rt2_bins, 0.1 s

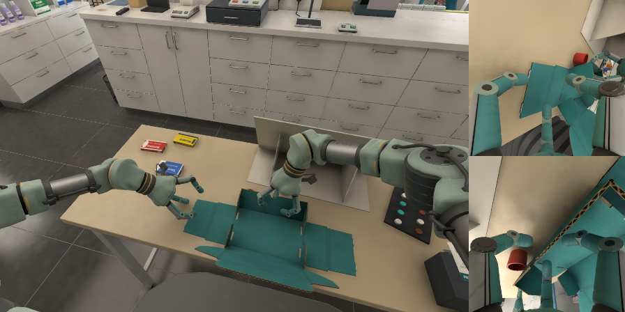R 523 -10 33, -20 21 -96, -98 0 21, 50, tips 0 -33 135, 29 17 135, -29 17 135. L 468 242 48, 26 -65 -71, 68 -40 62, 67, tips 0 41 143, 36 -21 143, -35 -20 143. Base. Camera 106 21 669, 68 16 -72, 23 -97 0

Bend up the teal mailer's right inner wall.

0 128 128 128 128 128 128 180 128 128 128 128 128 128 128 128 128 128 128 128 128 128 128 135 128 128 128 128 128 128 128 128 128 128 128 128
